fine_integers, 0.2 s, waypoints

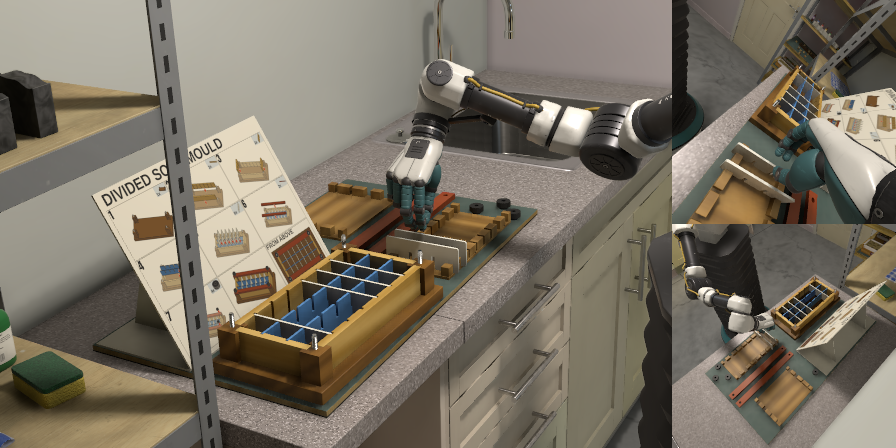R 476 -434 102, 2 4 -100, 37 93 4, 13, tips 15 33 124, 23 61 125, 7 61 125, -10 40 66, -21 39 59. Base. Camera 328 1241 815, 16 -91 -39, -99 -15 -6
47582,-43420,10203,5879,30769,638,1270,1456,3319,12443,2345,6060,12503,682,6119,12474,-980,4025,6595,-2108,3948,5944,0,0,0

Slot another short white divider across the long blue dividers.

46413,-45577,9450,5887,30785,607,1276,1465,3252,12447,2352,6042,12511,684,6155,12474,-987,4019,6570,-2078,3952,5952,-8,9,0
